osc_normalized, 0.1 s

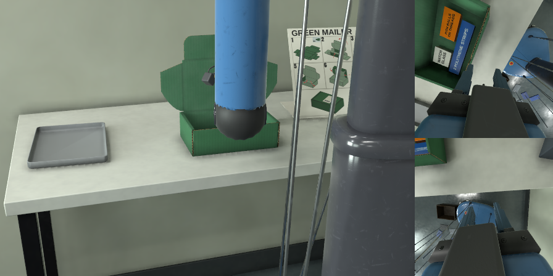R 367 -113 142, 28 20 -94, 39 -92 -8, 45. L 404 191 120, 14 -10 -98, -88 -47 -8, 48. Base. Camera -818 269 537, 93 1 -36, 0 -100 0

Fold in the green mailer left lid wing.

[0.000, 0.000, 0.000, 0.000, 0.000, 0.000, 0.05, 0.000, 0.000, 0.000, 0.000, 0.000, 0.000, -0.02, 0.000, 0.000, 0.000]
